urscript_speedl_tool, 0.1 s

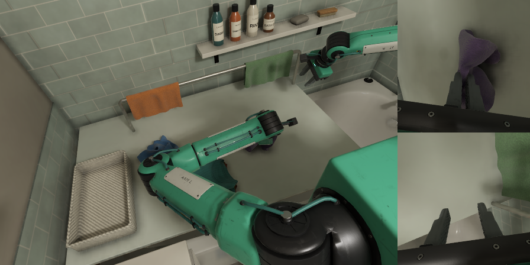R 383 636 830, -22 90 38, -21 -43 88, 44. L 161 715 614, 4 82 56, -5 57 -82, 7. Base. Camera 820, -10 74 67, 99 13 0

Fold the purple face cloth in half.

speedl(in_tool([0.000, 0.000, 0.000, 0.00, 0.00, 0.00]), a=5) # right
rq_move(152) # right
speedl(in_tool([0.005, 0.103, 0.021, 0.14, 0.01, 0.01]), a=5) # left
rq_move(244) # left
set_base([0.000, 0.000, 0.00])
